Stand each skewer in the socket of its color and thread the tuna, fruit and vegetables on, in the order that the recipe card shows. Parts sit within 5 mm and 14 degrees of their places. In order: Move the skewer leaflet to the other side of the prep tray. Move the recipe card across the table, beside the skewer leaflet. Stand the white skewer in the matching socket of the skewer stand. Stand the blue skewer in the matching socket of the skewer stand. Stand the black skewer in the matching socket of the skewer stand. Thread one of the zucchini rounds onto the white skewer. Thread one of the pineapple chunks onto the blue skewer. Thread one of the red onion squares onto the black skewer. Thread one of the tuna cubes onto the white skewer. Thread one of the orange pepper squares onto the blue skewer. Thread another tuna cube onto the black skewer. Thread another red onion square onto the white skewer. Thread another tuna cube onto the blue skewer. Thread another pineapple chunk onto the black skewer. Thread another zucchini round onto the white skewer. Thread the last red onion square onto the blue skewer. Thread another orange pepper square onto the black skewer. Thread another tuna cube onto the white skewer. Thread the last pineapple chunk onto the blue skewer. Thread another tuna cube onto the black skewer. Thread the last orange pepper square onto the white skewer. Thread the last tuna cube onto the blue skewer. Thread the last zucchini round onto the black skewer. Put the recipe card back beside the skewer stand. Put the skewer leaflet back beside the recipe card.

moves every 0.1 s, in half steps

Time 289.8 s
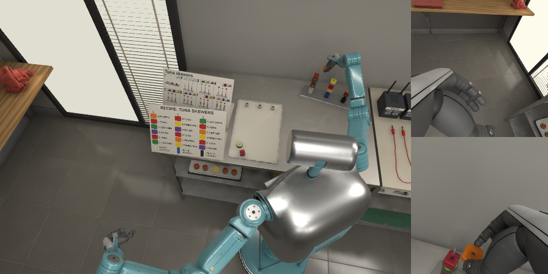C558 R655798537467593515542500591014t515526624i515566625m507544564e668785442 L410776312541567561590458486036t515479625i521428626m504428625e476767269

R485502517
R471506532500504498500
R469506532m500500502
R476506525i501495499
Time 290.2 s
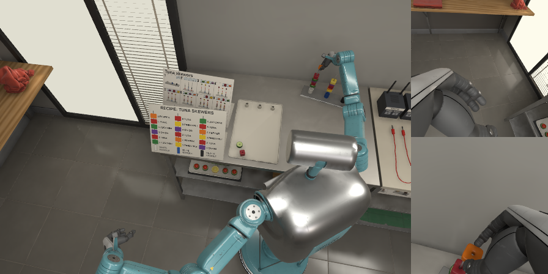C558 R650799543468594515544500590014t515526624i515566625m507544567e662783446 L410776312541567561590458486036t515479625i521428626m504428625e476767269

R488510512502500500500
R497514505
R500520500
R500526500
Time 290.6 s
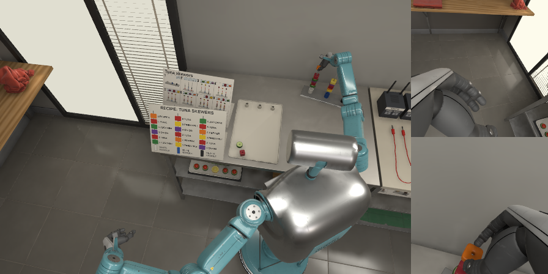C558 R649803544469594516544500590014t515526624i515566625m507544568e660783446 L410776312541567561590458486036t515479625i521428626m504428625e476767269

R500548500
R500568500
R500554500
R500526500
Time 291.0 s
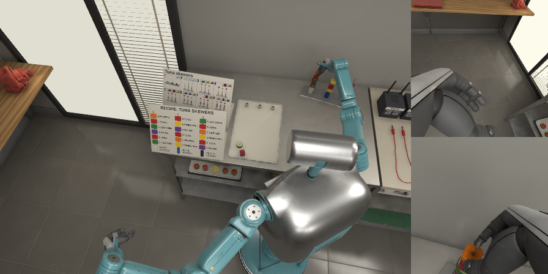C558 R649813544468594516544499590014t515526624i515566625m507544568e661789444 L410776312541567561590458486036t515479625i521428626m504428625e476767269

hold
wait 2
Rt500503499i500496499
R500498500t500501500i500499500
Rt500499500i500501500
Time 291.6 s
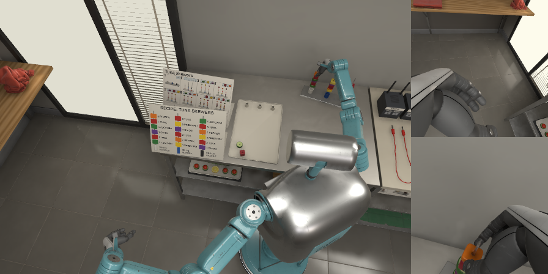C558 R649814544468594516544499590015t515525624i515567626m507544568e661789444 L410776312541567561590458486036t515479625i521428626m504428625e476767269

R500494500t500499500i500502500
R500480500t500498500i500502500
R500462500t500501500i500499500
R494436499500498500500t500495500i500505500m500500502
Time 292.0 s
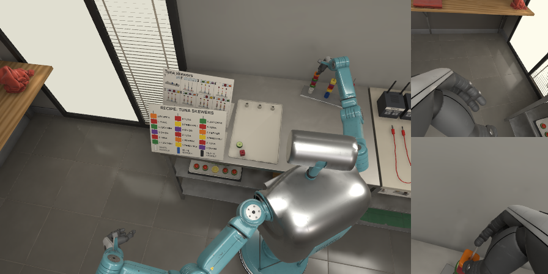C558 R649810544468594516544499590017t515524624i515568626m507544568e661787445 L410776312541567561590458486036t515479625i521428626m504428625e476767269

R484420493500494500500t500494500i500507500m500499504
R459436477498482502500m499499505
R432466459498470502500m499500504
R414486448498464502500
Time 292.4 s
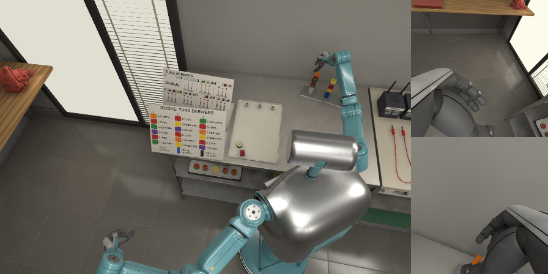C558 R638797538466593511530500595026t515519624i515575626m506544573e660785446 L410776312541567561590458486036t515479625i521428626m504428625e476767269

R407492444498462502500
R404494442498460502500m500500501
R406494442496460503500e493516495
R404494442496460503500
